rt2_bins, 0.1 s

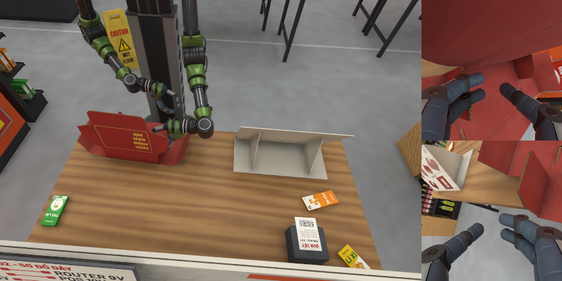R 317 164 89, 38 71 -59, 33 -70 -64, 20, tips 0 -19 146, 12 18 147, -12 19 147. L 548 117 100, 29 -76 -58, -41 -65 64, 18, tips 0 19 145, 12 -18 147, -12 -15 146. Base. Camera 1161 383 955, -61 -2 -80, -7 100 2

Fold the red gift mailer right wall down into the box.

0 128 128 123 128 128 128 213 128 128 128 128 128 128 128 128 128 128 128 128 128 128 128 194 128 128 128 128 128 128 128 127 128 128 128 128
